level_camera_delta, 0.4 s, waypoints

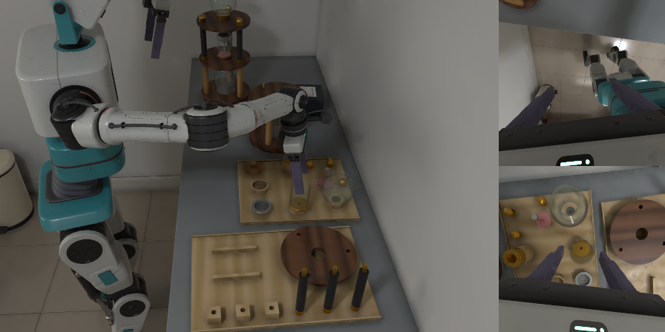R 150 858 1004, 17 99 -3, -20 0 -98, 80. L -310 639 1408, -25 97 -8, 31 0 -95, 128. Base. Camera 984, 0 63 78, 100 0 0

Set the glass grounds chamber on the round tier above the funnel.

R501538499500500500500 L500500500 B500500500
